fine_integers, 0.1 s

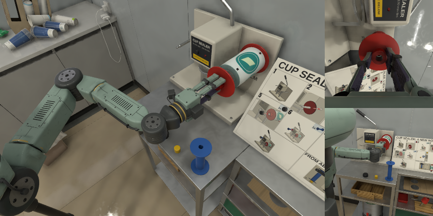R 864 -90 1013, 100 3 0, 0 0 100, 36. Base. Camera 509 -387 1446, 30 59 -75, 81 -58 -13
86409,-9036,101345,11980,12313,12351,3563,0,0,0

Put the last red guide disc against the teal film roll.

87822,-8994,101372,11982,12304,12339,2625,19,4,0
